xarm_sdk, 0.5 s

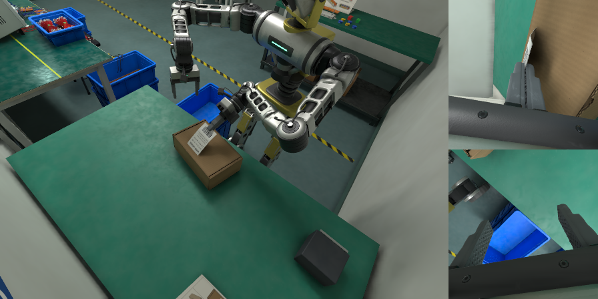R 397 -205 182, 0 0 -100, 93 -36 1, 85. L 421 5 164, 87 -2 -50, -50 2 -87, 0. Base. Camera 791 448 787, -44 -42 -79, -77 63 9
right.set_servo_cartesian([397.1, -204.8, 182.5, 179.7, 0.1, 68.7])
right.set_gripper_position(657)
left.set_servo_cartesian([420.9, 5.0, 163.6, -119.7, 0.3, -91.3])
left.set_gripper_position(1)
base.move(0.0, 0.0, 0.0)

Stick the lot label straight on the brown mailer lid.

right.set_servo_cartesian([397.1, -204.7, 182.5, 179.7, 0.1, 68.8])
left.set_servo_cartesian([407.1, 5.5, 133.2, -119.7, 0.2, -91.3])
left.set_gripper_position(0)
base.move(-0.1, -0.1, 0.0)
